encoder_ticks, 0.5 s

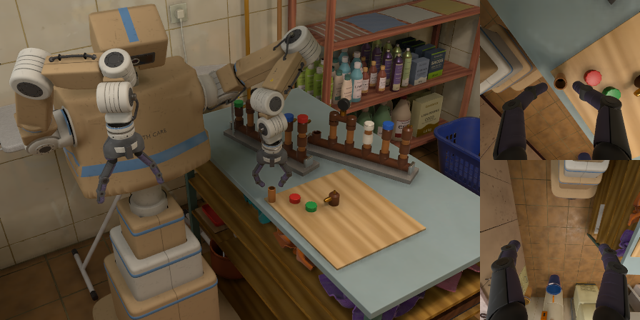R joints 149 3 -120 77 -84 60 61, 383 -144 1116, 0 0 -100, 0 100 0, 126, tips 0 -74 146, 0 74 147. L joints -42 140 39 136 -61 19 51, 254 330 879, -15 9 -98, 52 86 -1, 41, tips 0 29 146, 0 -28 146. Torso joints 425. Base. Camera 1409 -399 1826, -75 40 -53, 49 87 -4
3743,2083,678,2925,1088,2729,2739,126,0,-74,146,0,74,147,1566,3636,2495,3600,1355,2262,2633,41,0,29,146,0,-28,146,425,0,0,2048

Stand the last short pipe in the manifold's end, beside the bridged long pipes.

3743,2083,678,2925,1088,2729,2739,126,0,-74,146,0,74,147,1527,3642,2482,3592,1369,2220,2634,31,0,24,146,0,-23,146,425,0,0,2048
